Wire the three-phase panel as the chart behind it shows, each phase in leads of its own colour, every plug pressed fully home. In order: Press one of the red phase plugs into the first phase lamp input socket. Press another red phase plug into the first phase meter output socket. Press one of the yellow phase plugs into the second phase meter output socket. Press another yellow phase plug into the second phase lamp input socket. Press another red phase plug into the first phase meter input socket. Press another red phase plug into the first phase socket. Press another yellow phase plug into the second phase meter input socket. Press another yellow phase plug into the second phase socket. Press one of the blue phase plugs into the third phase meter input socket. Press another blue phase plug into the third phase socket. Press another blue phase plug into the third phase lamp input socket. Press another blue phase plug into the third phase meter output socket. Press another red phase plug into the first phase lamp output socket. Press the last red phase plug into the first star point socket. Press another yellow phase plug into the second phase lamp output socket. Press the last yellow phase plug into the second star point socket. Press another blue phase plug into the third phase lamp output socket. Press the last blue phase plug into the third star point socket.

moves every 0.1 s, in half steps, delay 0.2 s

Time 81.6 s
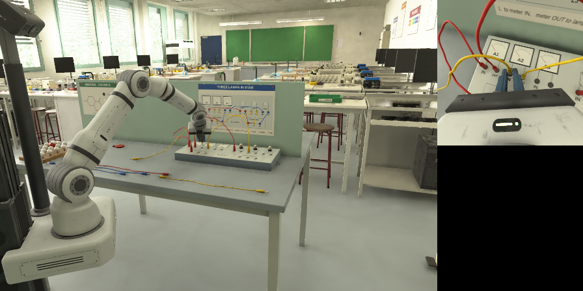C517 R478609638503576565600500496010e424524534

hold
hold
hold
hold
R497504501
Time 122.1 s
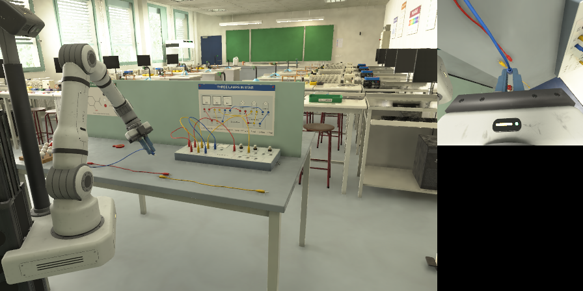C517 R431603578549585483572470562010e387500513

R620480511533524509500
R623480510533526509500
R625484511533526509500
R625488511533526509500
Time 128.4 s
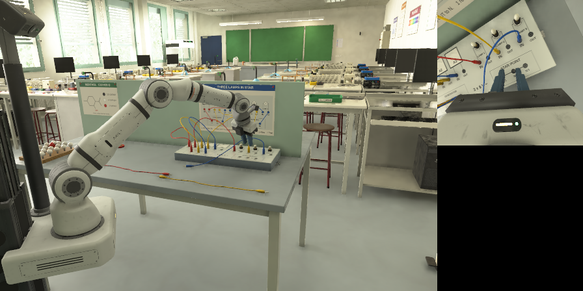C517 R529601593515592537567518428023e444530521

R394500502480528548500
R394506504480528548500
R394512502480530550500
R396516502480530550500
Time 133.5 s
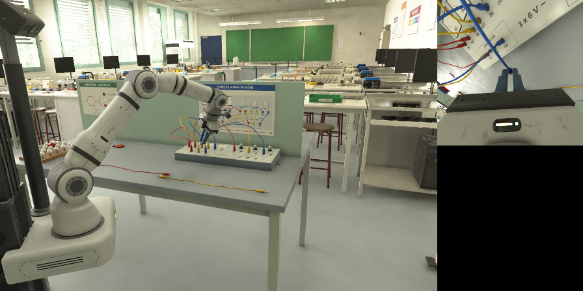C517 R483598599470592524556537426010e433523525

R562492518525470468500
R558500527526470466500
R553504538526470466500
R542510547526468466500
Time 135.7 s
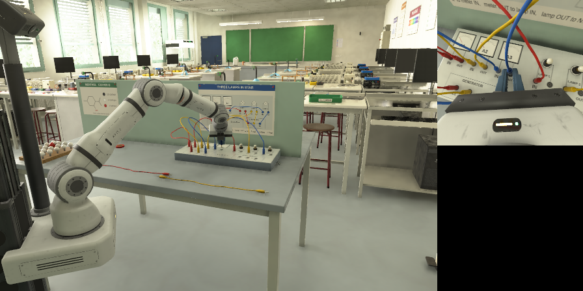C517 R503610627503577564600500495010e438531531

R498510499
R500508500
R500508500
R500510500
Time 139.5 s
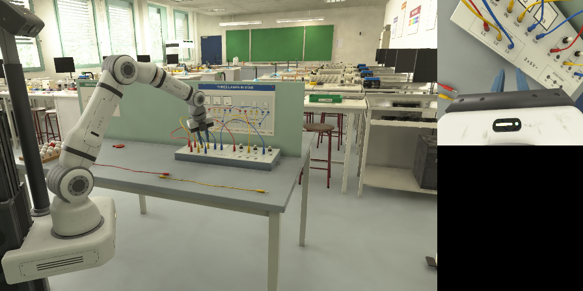C517 R479600597516596522590476537023e414508518

R420512449456470473500
R424516450454470473500
R424522450454470473500
R425526453456472473500
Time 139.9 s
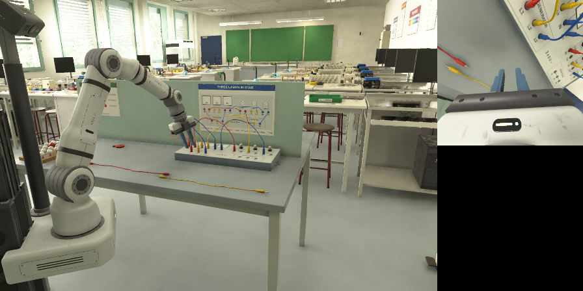C517 R463602586533594498575475561023e403504516

R427530453456472473500
R431532455456472473500
R436542458455470475500
R445552463457472476500
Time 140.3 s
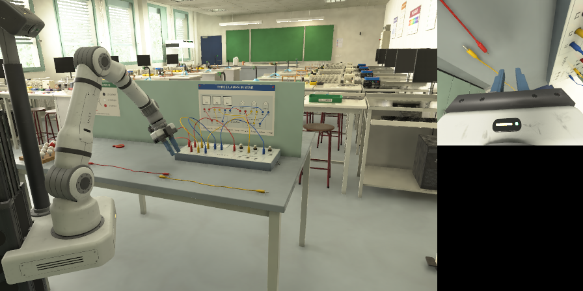C517 R449608577553582480557484581023e394503519

R462558475465476478500
R480556485472482483500
R494540494484490491500
R499520497
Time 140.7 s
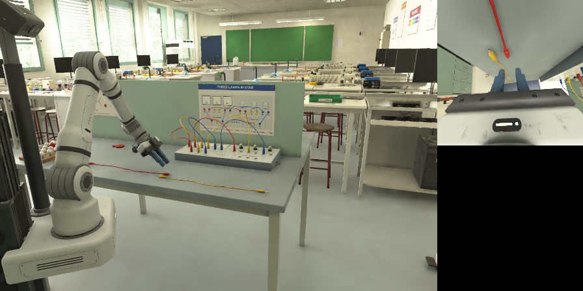C517 R440619571569566471540498592023e389508529

hold
hold
hold
hold
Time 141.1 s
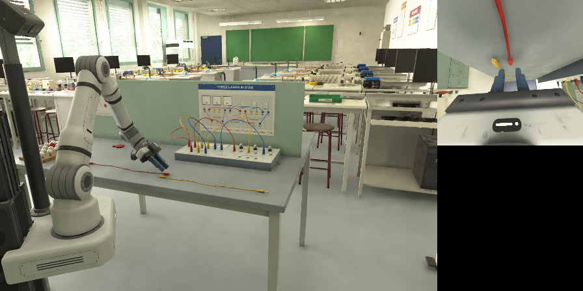C517 R440621571570565470539500592023e389510532

hold
R504508501
R506518502498498499500
R506524502
R502524501
R501520498
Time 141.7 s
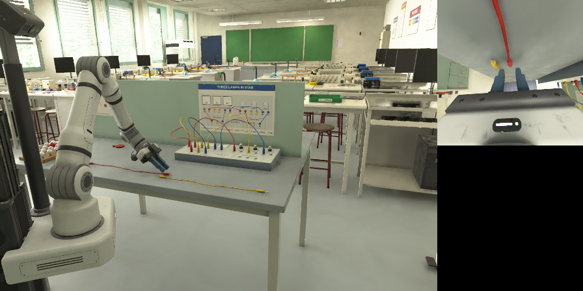C517 R441624571571564470538501592023e390512534

R500514500
hold
hold
R500500500500500500477
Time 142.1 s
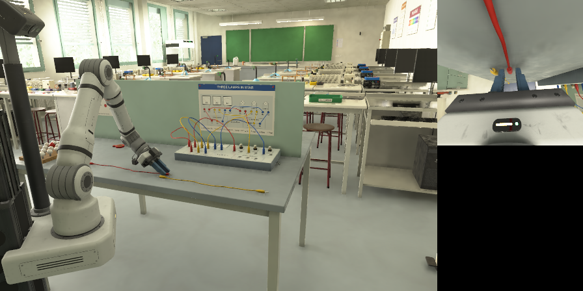C517 R441627571571564470538501593023e390513536

hold
hold
hold
hold
hold
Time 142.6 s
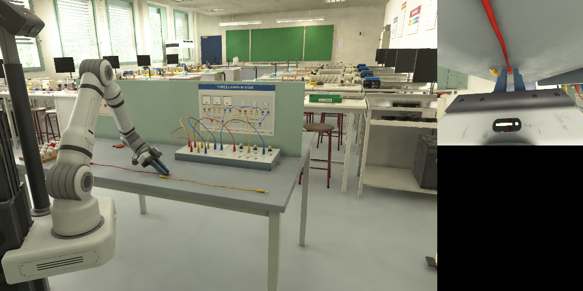C517 R441627571571564471538501593011e390513536

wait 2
R500470500510508503500
R507438498520516509500
R525416493530522512500
R549420491534526513500
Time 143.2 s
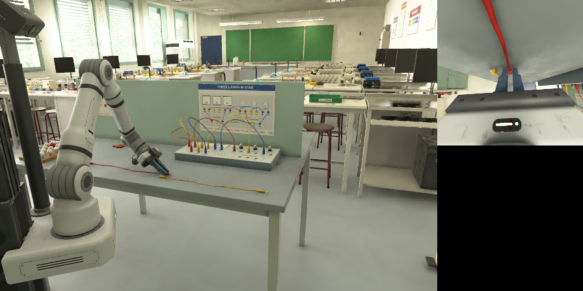C517 R441623572569566471541497591010e390509531

R573436488537528514500
R589454485539530517500
R600468482539530515500
R604476485537530514500
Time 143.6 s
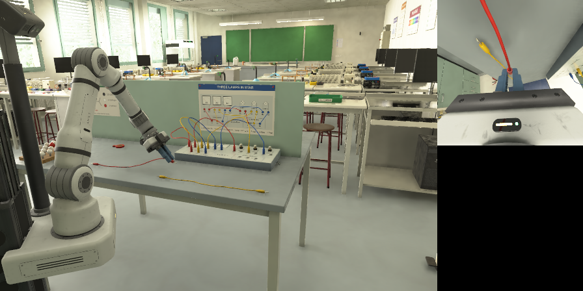C517 R452609569557579477558482579010e395502515

R604478485537528514500
R604478483537528514500
R604478483537528514500
R604478485537530514500
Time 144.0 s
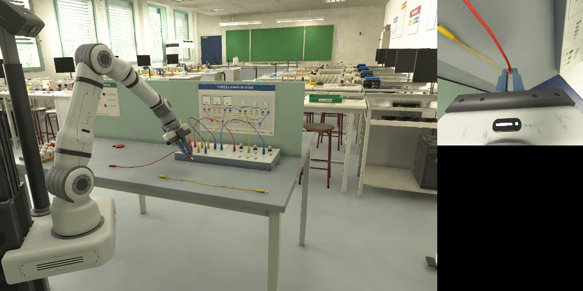C517 R473604566543589489575471559010e403501508

R605478494539530515500
R606478505539528515500
R600482528537528514500
R592484555537530514500
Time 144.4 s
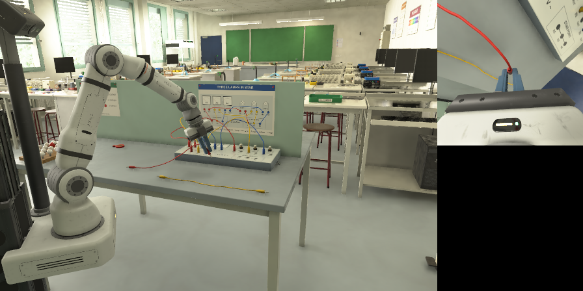C517 R494600564532594506589467533010e414503505

R574490583537530514500
R559494599539528515500
R547500610539528515500
R542502612539530515500
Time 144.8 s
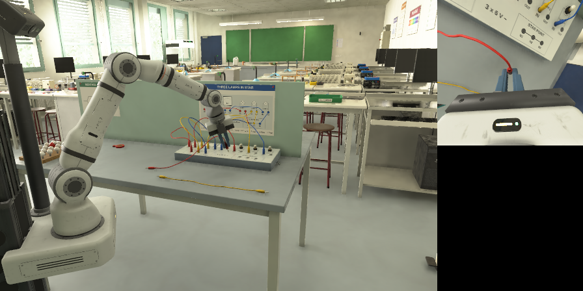C517 R512597576525593525596472506010e427512511

R539508613539530515500
R540514612539530515500
R539524607539528515500
R536536598536526512500
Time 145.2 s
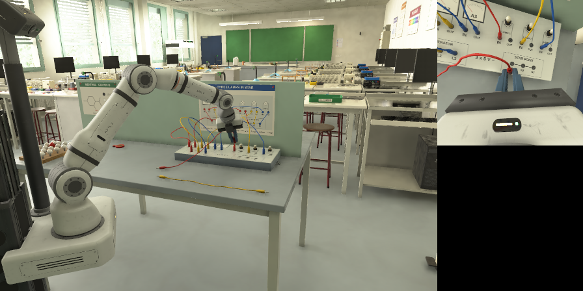C517 R521598598523587544597485480010e437523520

R525546571527520509500
R513550544515512505500
R505538518
R498520506
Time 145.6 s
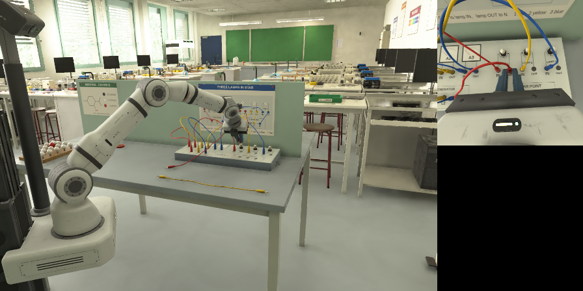C517 R527605615524578558593499463010e443533527

hold
hold
hold
R500500500
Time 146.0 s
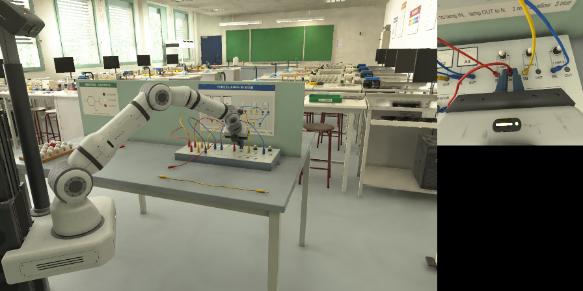C517 R528609617525577559592500462010e444534528

hold
R500500500
hold
R500500500502500501500
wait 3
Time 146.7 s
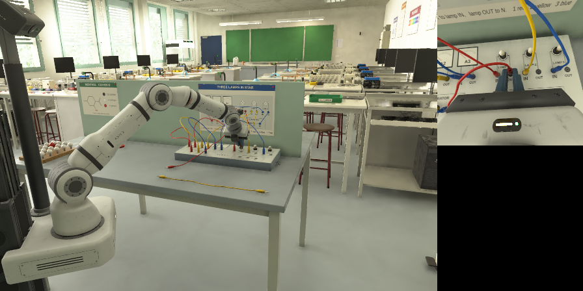C517 R528609617525577559592500462010e444535528

R497500501
R497504501
R499508504
R499510502
R500510500
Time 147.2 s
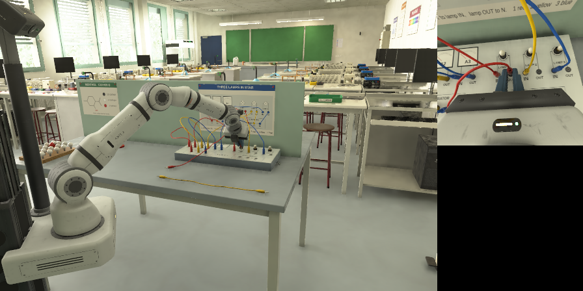C517 R527610617525576560592500462010e444535528

R500510500
R500510500
R500510500
R498512499
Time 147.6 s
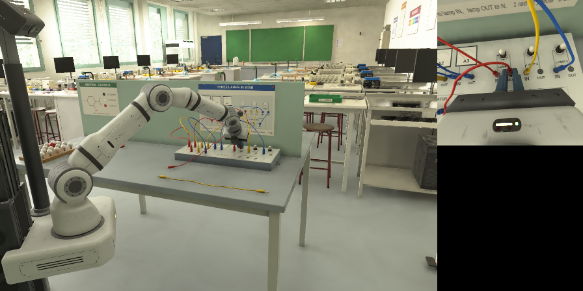C517 R528612617524576560592500462010e444536528

R498514499
R498516499
R498518499
R498518499
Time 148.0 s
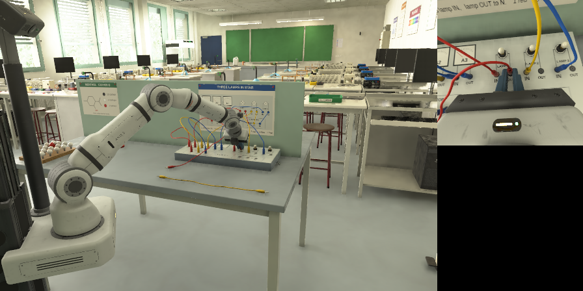C517 R528614617525576560592500462010e445536529

R498518499
R500522500
R500524500
R500524500
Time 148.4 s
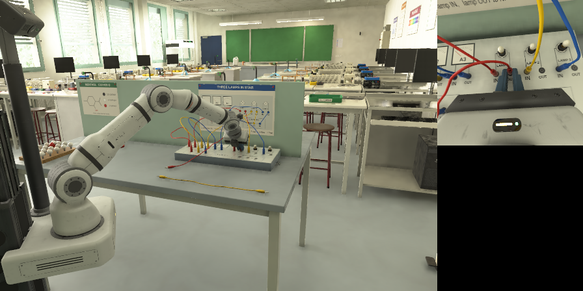C517 R528615617525575561592500462010e445537529

hold
hold
R498510499
R498504499495500503514
R498502499
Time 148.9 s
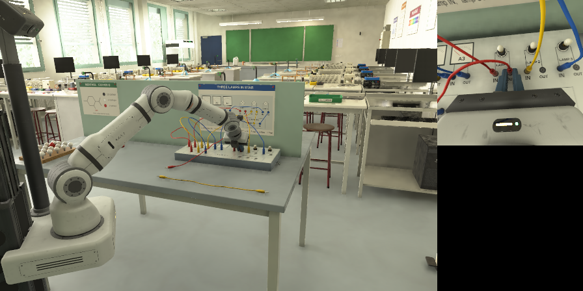C517 R528616617525575561592500462010e445537529

R498502499497500501500
hold
hold
hold
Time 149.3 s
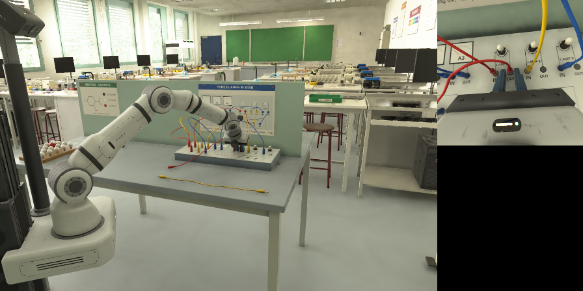C517 R527616617525577559592500462024e445537529

R499494496
R490476478
R476454457499500502500
R456442442490506511500
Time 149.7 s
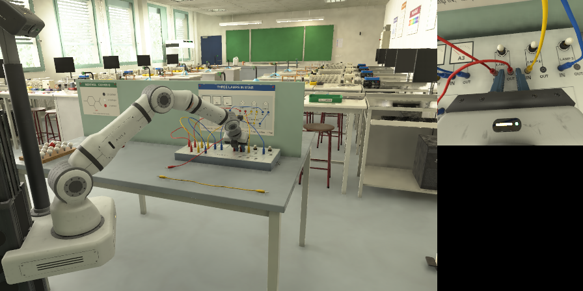C517 R527616617525577559592500462024e444535528

R435448439478512522500
R417466450469516532500
R405484461465520537500
R398500471462522540500
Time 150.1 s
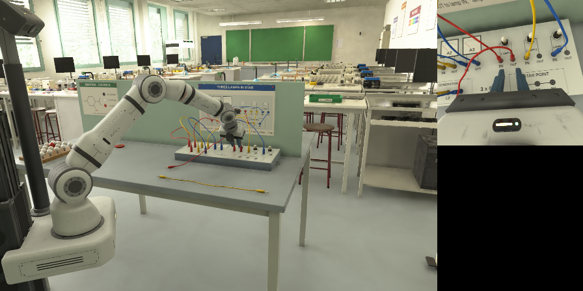C517 R518605606520584551590505457024e436523522

R394510478459522542500
R392516484459522542500
R393516487459522542500
R390514488459522542500
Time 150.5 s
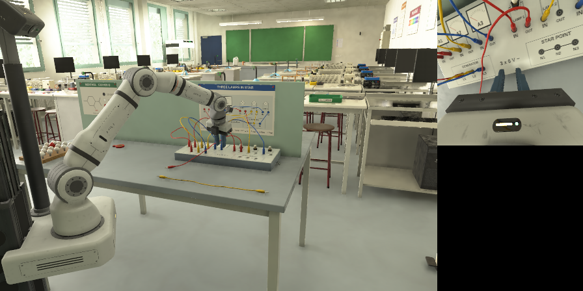C517 R497605600501597526579515441024e431521525

R390512488459522542500
R389512487461522542500
R390512488461522544500
R390510488461522542500
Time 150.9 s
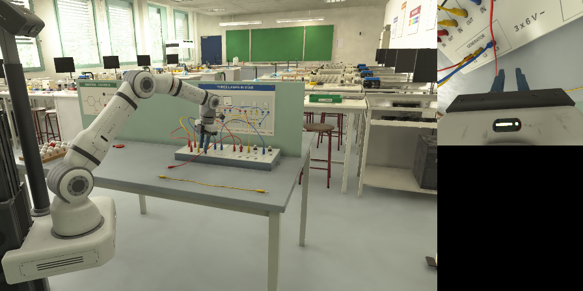C517 R475608597476597501564516425024e429525532

R392512490461522542500
R394522491461522542500
R406534493461520542500
R432548495466518535500
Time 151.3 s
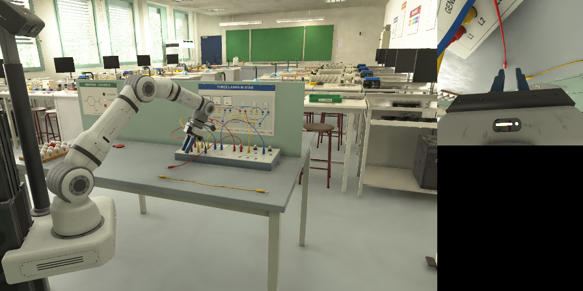C517 R454610594448584483547511413024e429530538

R459554497474514527500
R482540498486508517500
R494520500493504508500
hold
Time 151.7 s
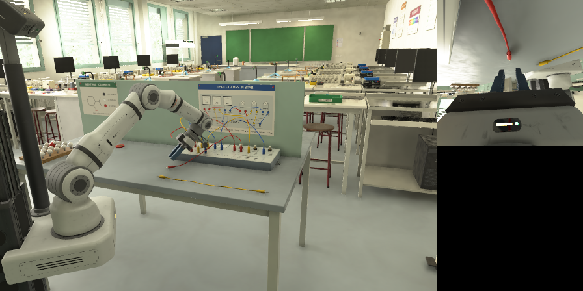C517 R442620593429566473536501407024e432540544

R500502500500500500500
hold
hold
hold
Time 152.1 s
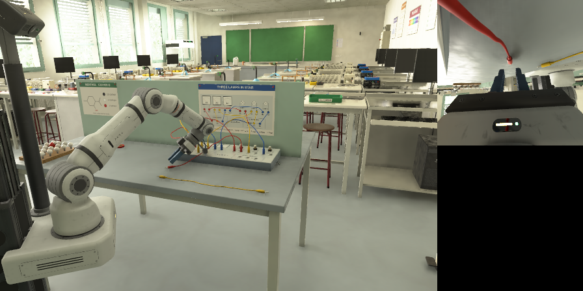C517 R441621594428564473535500406024e433541545

R499510497
R499520497
R499528497
R501526498
R501520498
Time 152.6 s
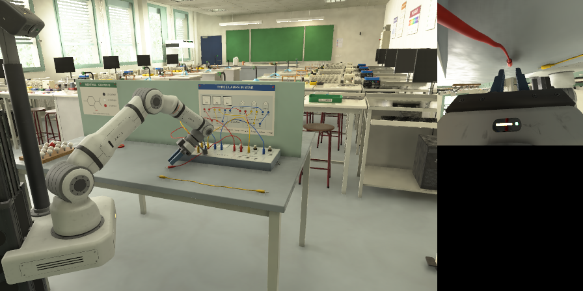C517 R441624593428564473535500406024e433542545

R500512500
hold
hold
R500502500500500500476
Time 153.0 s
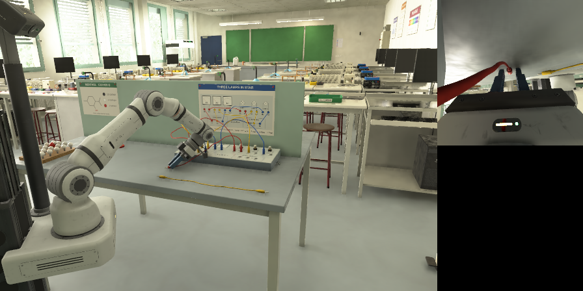C517 R441627593428564473535500406024e434543546

hold
hold
R497502501
hold
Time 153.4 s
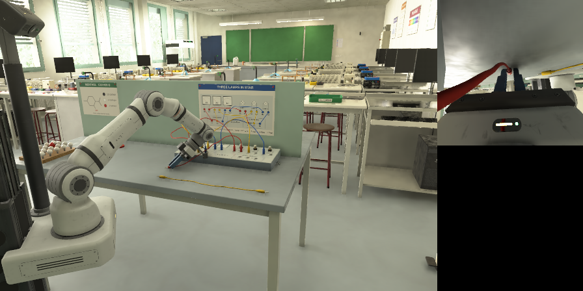C517 R442627593428564473535500406011e434543546

hold
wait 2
R502474501511494493500
R508444502522486484500
R521424500528480478500
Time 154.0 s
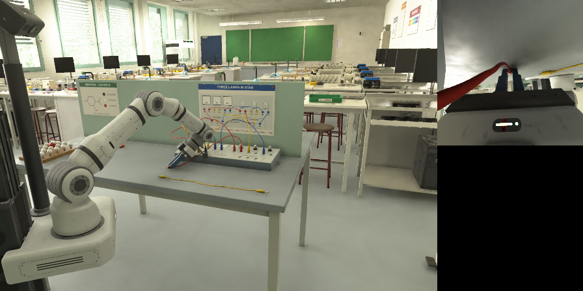C517 R442626593429565473536501407010e433542545

R535428501531478474500
R556438503533476475500
R567444501535476476500
R578454500533476475500
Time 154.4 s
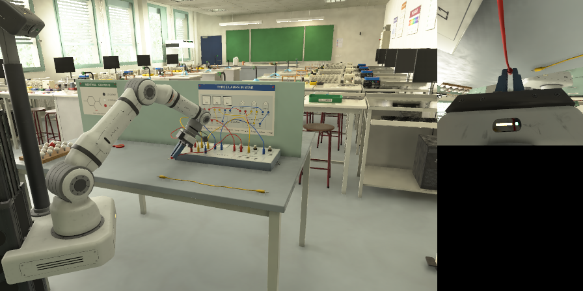C517 R448612594445581480551514415010e427529538

R584462502534478473500
R587468503534478473500
R587472503536476474500
R587474503535476476500
